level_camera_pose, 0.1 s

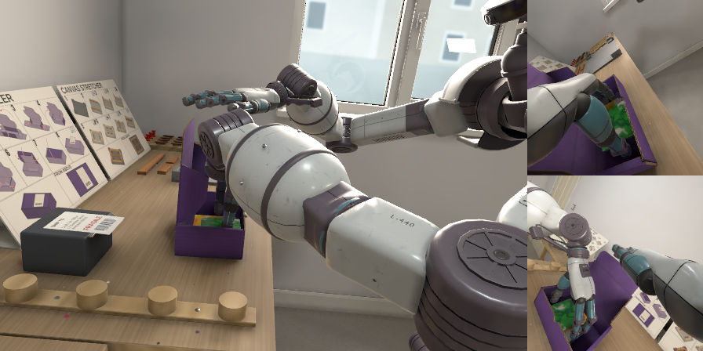R -63 181 872, -40 86 -31, -67 -51 -54, 35, tips 73 128 92, 38 178 119, 6 190 125. L -51 344 789, -5 100 7, 10 7 -99, 108, tips 22 6 153, 30 -122 155, 6 -122 154. Base. Camera 1227, 3 28 96, 99 -10 0
R484545468460586469433449446035t500500500i500500500m500500500 L487586447495600507510507401108t500500500i500500500m500500500 B500500500

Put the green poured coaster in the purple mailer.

L487586448495600507510507401107t500499500i500501500m500501500
